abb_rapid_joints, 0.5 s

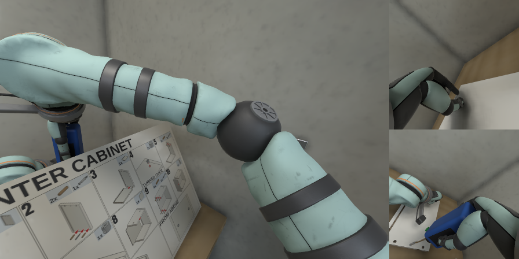R joints 133 33 -81 72 113 -100 99, 604 50 221, 5 0 -100, 100 1 5, 37, tips 14 13 104, 17 64 106, 3 61 106. L joints 95 43 -72 62 63 -37 50, 792 103 30, 40 -14 -90, -86 29 -43, 2, tips 13 -31 102, 13 -54 105, 5 -37 62. Torso joints 142. Base. Head -28 7. Camera 224 -42 410, 82 -46 -34, -45 -89 12
T_ROB_R: MoveAbsJ [133.3,32.6,-80.7,71.5,112.8,-99.9,99.1], vmax, fine, tool0;
T_ROB_R: g_MoveTo 37.3;
T_ROB_R: Set_thumb [13.8,12.6,104.4];
T_ROB_R: Set_index [17.3,63.6,105.6];
T_ROB_R: Set_middle [3.1,61.4,105.8];
T_ROB_L: MoveAbsJ [94.8,43.0,-71.9,62.3,62.7,-36.6,50.3], vmax, fine, tool0;
T_ROB_L: g_MoveTo 2.3;
T_ROB_L: Set_thumb [13.0,-30.7,102.3];
T_ROB_L: Set_index [12.7,-54.5,105.5];
T_ROB_L: Set_middle [5.4,-36.9,61.9];
Set_torso [141.5];
Set_base [0.0,0.0,0.0];
Set_head [-27.6,6.5];

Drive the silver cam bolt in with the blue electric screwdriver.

T_ROB_R: MoveAbsJ [132.9,32.7,-80.8,72.0,112.4,-99.5,99.3], vmax, fine, tool0;
T_ROB_R: g_MoveTo 22.3;
T_ROB_R: Set_thumb [11.8,28.6,101.5];
T_ROB_R: Set_index [17.8,60.8,105.1];
T_ROB_R: Set_middle [4.2,44.9,99.2];
T_ROB_L: MoveAbsJ [94.5,42.6,-72.0,61.8,62.3,-36.2,50.1], vmax, fine, tool0;
T_ROB_L: g_MoveTo 27.0;
T_ROB_L: Set_thumb [12.9,-5.2,106.1];
T_ROB_L: Set_index [12.5,-54.3,105.5];
T_ROB_L: Set_middle [5.3,-36.8,61.7];
Set_base [0.1,-0.1,0.0];
Set_head [-27.4,6.5];
